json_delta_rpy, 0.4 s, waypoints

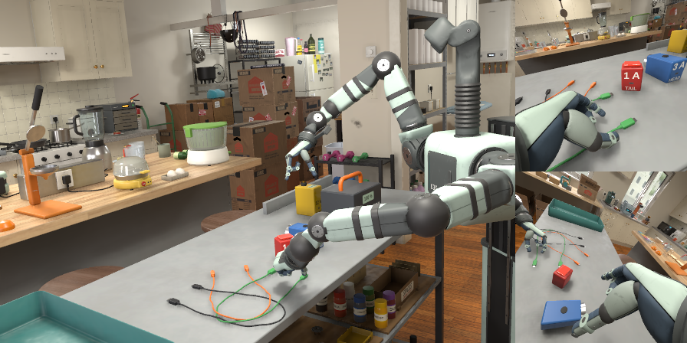R 455 -296 232, -4 36 -93, 100 8 -1, 59, tips 12 -10 103, 13 85 105, 5 37 62, -8 34 56. L 561 10 39, -44 -47 -77, -72 69 -1, 21, tips 13 -16 104, 13 -62 105, 5 -37 62, -9 -34 56. Base. Camera 852 1224 573, -16 -97 -20, -98 18 -7

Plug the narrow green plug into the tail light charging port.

{"right": {"position": {"x": 0.2, "y": 0.5, "z": 0.1}, "thumb": {"thumb_x": 0.1, "thumb_y": -0.1, "thumb_z": 0.1}, "index": {"index_x": 0.2, "index_y": 3.0, "index_z": -0.7}, "middle": {"middle_x": 0.0, "middle_y": 0.0, "middle_z": -0.1}, "ring": {"ring_x": 0.0, "ring_y": 0.0, "ring_z": -0.1}}, "left": {"position": {"x": -10.4, "y": -13.3, "z": -12.1}, "rotation": {"roll": 0.2, "pitch": 0.1, "yaw": -0.9}, "grip": 0.18, "thumb": {"thumb_x": 0.0, "thumb_y": -4.0, "thumb_z": 0.0}, "index": {"index_x": 0.0, "index_y": 4.0, "index_z": 0.0}, "middle": {"middle_x": 0.0, "middle_y": 0.0, "middle_z": 0.1}, "ring": {"ring_x": 0.3, "ring_y": 0.0, "ring_z": -0.4}}, "base": {"forward": 0.5, "left": 0.0, "turn_left": 0.1}}
